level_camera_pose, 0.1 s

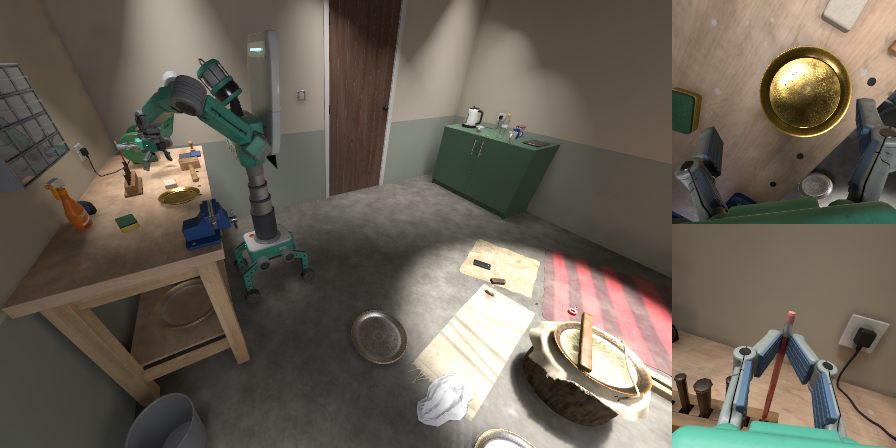R -1192 431 1348, -78 0 -63, -63 0 78, 8. L -847 445 1126, -21 98 4, 23 0 97, 116. Base. Camera 1515, 1 57 82, 100 -1 0
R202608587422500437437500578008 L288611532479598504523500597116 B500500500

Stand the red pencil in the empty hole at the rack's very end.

R202610587422500437437500578000
